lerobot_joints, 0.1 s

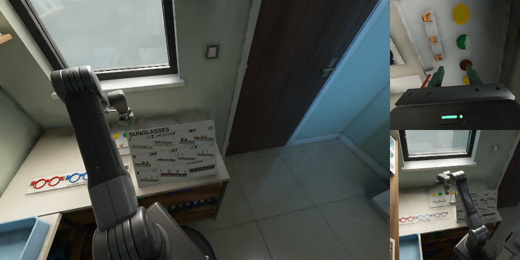R joints 19 64 57 0 59 -70, 649 -276 93, 0 1 -100, 77 -63 -1, 54. Torso joints 493. Base. Head -46 45. Camera -111 -60 777, 49 -51 -71, -72 -69 0
{"j1.pos": 19.4, "j2.pos": 64.0, "j3.pos": 57.2, "j4.pos": 0.3, "j5.pos": 59.0, "j6.pos": -70.2, "grip.pos": 49, "t1.pos": 493.0, "forward.pos": 0.0, "left.pos": 0.0, "turn_left.pos": 0.0, "pan.pos": -46.2, "tilt.pos": 45.2}

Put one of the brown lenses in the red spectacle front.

{"j1.pos": 22.0, "j2.pos": 67.5, "j3.pos": 51.1, "j4.pos": 0.1, "j5.pos": 61.3, "j6.pos": -72.4, "grip.pos": 49, "t1.pos": 492.9, "forward.pos": 0.0, "left.pos": 0.0, "turn_left.pos": 0.0, "pan.pos": -46.2, "tilt.pos": 45.2}
